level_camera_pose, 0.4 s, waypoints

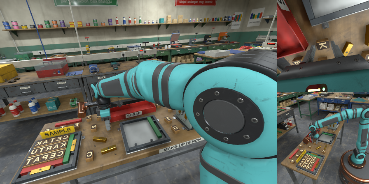R -196 466 562, 0 100 0, 24 0 -97, 52. Camera 498, -2 43 90, 100 5 0
R451617390500600500524500403052

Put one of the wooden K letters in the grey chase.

R451617390500600500525500403035
